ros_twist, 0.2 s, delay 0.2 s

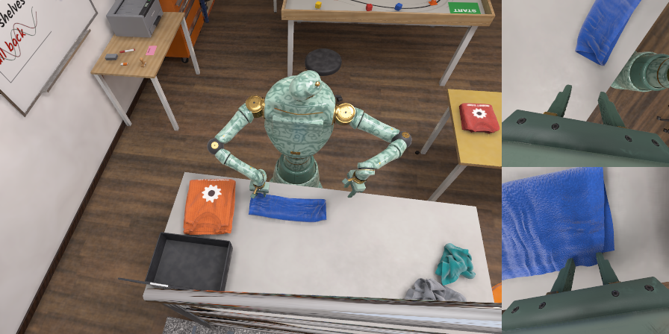R 403 -176 28, 1 0 -100, 0 -100 0, 40. L 408 307 221, 9 -23 -97, -93 -36 0, 50. Base. Camera 1257 91 1766, -50 -18 -85, -19 98 -9

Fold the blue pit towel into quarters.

right_twist: {linear: {x: 0.047, y: -0.017, z: 0.084}, angular: {x: 0.00, y: 0.00, z: 0.00}}
right_gripper: {position: 0.062}
left_twist: {linear: {x: 0.000, y: 0.000, z: 0.000}, angular: {x: 0.00, y: 0.00, z: 0.00}}
left_gripper: {position: 0.050}
cmd_vel: {linear: {x: 0.000, y: 0.000}, angular: {z: 0.00}}
